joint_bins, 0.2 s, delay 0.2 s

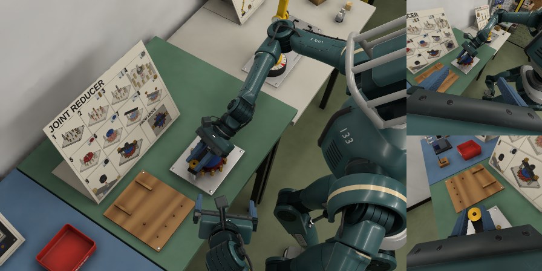R joints 73 31 -95 108 -142 40 45, 491 39 95, 49 60 -64, 78 -62 1, 28. L joints 23 61 12 114 -57 93 -42, 368 266 321, 13 -85 -51, -99 -13 -3, 110. Torso joints 380. Base. Camera 340 815 1363, 10 -57 -82, -97 -23 4

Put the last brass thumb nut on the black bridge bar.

127 128 128 128 127 128 129 0 128 128 128 128 128 128 128 255 128 128 128 128
